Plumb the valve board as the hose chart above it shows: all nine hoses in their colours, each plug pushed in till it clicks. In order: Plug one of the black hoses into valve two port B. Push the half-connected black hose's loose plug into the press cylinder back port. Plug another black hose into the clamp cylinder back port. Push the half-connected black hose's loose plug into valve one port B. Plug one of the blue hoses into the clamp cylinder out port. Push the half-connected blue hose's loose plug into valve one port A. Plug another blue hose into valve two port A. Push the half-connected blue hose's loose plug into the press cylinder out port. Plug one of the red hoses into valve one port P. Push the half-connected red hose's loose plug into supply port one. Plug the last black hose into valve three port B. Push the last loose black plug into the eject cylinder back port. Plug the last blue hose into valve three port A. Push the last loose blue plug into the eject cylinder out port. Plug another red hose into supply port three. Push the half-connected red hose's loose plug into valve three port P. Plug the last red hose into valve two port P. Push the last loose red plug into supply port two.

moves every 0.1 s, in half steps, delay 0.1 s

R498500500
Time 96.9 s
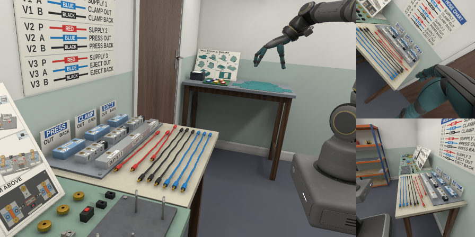C518 R588523500500600500403500523080t513490603i518589604m503590605e630484421

Rm500499500
Ri498500500m500484499
Ri496500500m500463488
Ri496500500m501453468
Ri497500500m502464463
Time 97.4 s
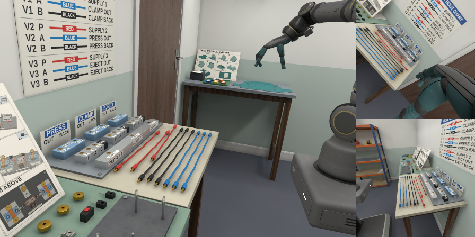C518 R588523500500600500403500523073t513490603i515589604m503562599e630484421

Rm501484473
Rm501496488
Rm500498494
Rm500500496
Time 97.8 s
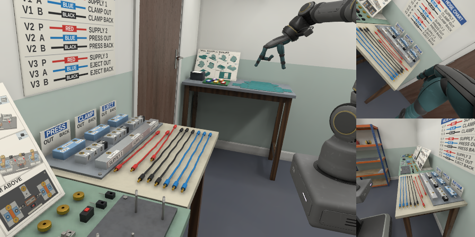C518 R588523500500600500403500523061t513490603i513589604m505537566e630484421

Rm500500497 B504500499
B516501496
B531501493
R490502503 B544501491
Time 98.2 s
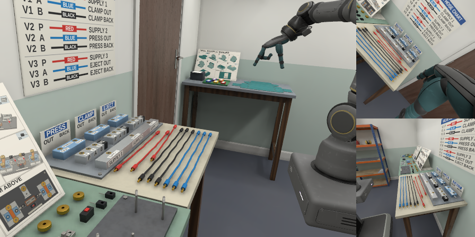C518 R585523501499600500403499523061t513489603i513589604m505537563e628484422

B553501488
B558502487
B558502487
B553502488
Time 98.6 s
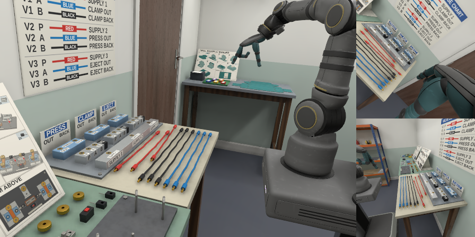C518 R565523508500600500404500527061t513489603i513589604m505537563e606484427

B543501490
B531501493
B516501497
hold
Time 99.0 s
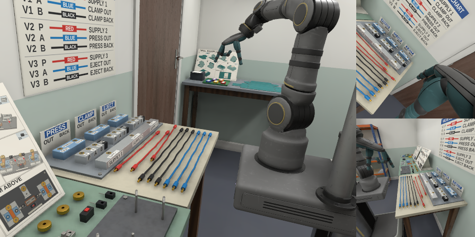C518 R550523514500600500404500529061t513489603i513589604m505537563e588484432

hold
hold
hold
hold
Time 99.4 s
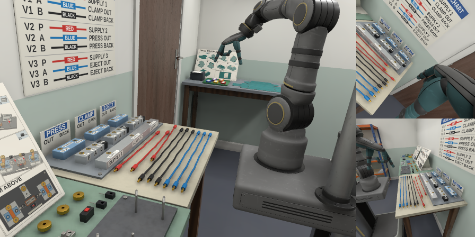C518 R551523513500600500404500529061t513489603i513589604m505537563e587484432

hold
R466514499503486508500t500504501i500497501
R432530497506472519500t500509501i500491501
R392548496507458529500t500511501i500489501
R370562493511450535500t500513500i500488500
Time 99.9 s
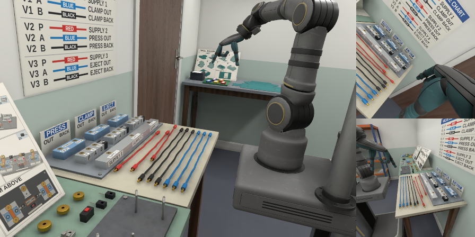C518 R547525513496600501403496523055t513493604i513585605m505537563e587484433

R356572490510444539500t500512500i500488500
R352578488512442539500t500512500i500487500
R351580486512440541500t500513500i500487500
R353580484514440544500t500512500i500488500
